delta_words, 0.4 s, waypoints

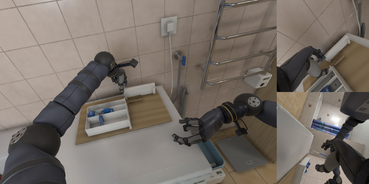R 94 419 285, -85 37 37, -44 -12 -89, 64, tips 15 7 124, 24 87 125, 7 86 125, -10 40 66, -22 39 59. L -126 413 550, 1 100 -1, -3 -1 -100, 34, tips 14 -22 125, 24 -71 125, 6 -71 126, -10 -40 66, -21 -39 59. Base. Camera 548, -8 63 77, 99 12 0

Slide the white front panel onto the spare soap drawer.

R left 2 near 1 tipaway 0 open 1t500500500i499500500m500500500r500500500l500500500 L left 4 near 1 tipaway 0 open 1t500500500i500501500m500500500r500500500l500500500 B500500481
